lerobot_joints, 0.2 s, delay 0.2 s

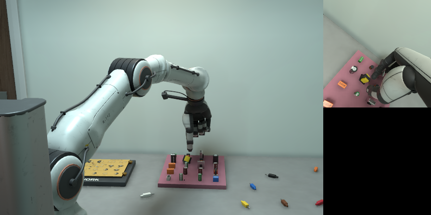R joints 22 56 49 -5 60 -46, 810 -256 94, -19 -3 -98, 98 3 -20, 7, tips 29 44 177, 31 87 179, 8 57 91, -14 54 83, -30 53 77. Torso joints 487. Base. Camera -658 -344 593, 96 14 -23, 13 -99 -3
{"j1.pos": 22.1, "j2.pos": 55.8, "j3.pos": 48.9, "j4.pos": -4.8, "j5.pos": 60.2, "j6.pos": -45.9, "grip.pos": 5, "thumb_x.pos": 29.3, "thumb_y.pos": 44.3, "thumb_z.pos": 176.6, "index_x.pos": 31.5, "index_y.pos": 86.9, "index_z.pos": 178.8, "middle_x.pos": 7.6, "middle_y.pos": 57.4, "middle_z.pos": 91.0, "ring_x.pos": -13.7, "ring_y.pos": 53.6, "ring_z.pos": 83.1, "little_x.pos": -30.1, "little_y.pos": 53.4, "little_z.pos": 77.4, "t1.pos": 487.5, "forward.pos": 0.0, "left.pos": 0.0, "turn_left.pos": 0.0}

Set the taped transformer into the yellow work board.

{"j1.pos": 22.7, "j2.pos": 58.6, "j3.pos": 43.6, "j4.pos": -6.1, "j5.pos": 66.1, "j6.pos": -47.3, "grip.pos": 5, "thumb_x.pos": 29.3, "thumb_y.pos": 45.8, "thumb_z.pos": 177.1, "index_x.pos": 31.2, "index_y.pos": 87.6, "index_z.pos": 178.5, "middle_x.pos": 7.6, "middle_y.pos": 57.5, "middle_z.pos": 91.0, "ring_x.pos": -14.2, "ring_y.pos": 53.6, "ring_z.pos": 83.5, "little_x.pos": -29.2, "little_y.pos": 53.2, "little_z.pos": 77.6, "t1.pos": 487.5, "forward.pos": 0.0, "left.pos": 0.0, "turn_left.pos": 0.0}
